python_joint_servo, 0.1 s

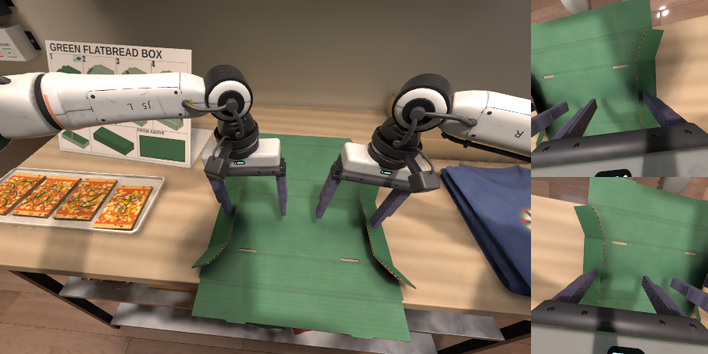R joints 90 41 -90 103 -87 83 -117, 457 -139 48, 0 13 -99, 2 99 13, 108. L joints 94 26 -95 96 -85 80 -111, 459 57 49, 0 -12 -99, 1 99 -12, 108. Torso joints 334. Base. Head 5 45. Camera 152 7 456, 70 6 -71, 9 -100 0
right.servo_j([1.566, 0.709, -1.577, 1.791, -1.516, 1.450, -2.043])
right.gripper.move(0.108)
left.servo_j([1.636, 0.461, -1.662, 1.684, -1.478, 1.392, -1.935])
left.gripper.move(0.108)
torso.move(0.334)
base.move(0.000, 0.000, 0.000)
head.move(0.088, 0.787)

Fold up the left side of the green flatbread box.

right.servo_j([1.593, 0.731, -1.565, 1.795, -1.496, 1.490, -2.067])
left.servo_j([1.658, 0.487, -1.649, 1.687, -1.456, 1.424, -1.965])
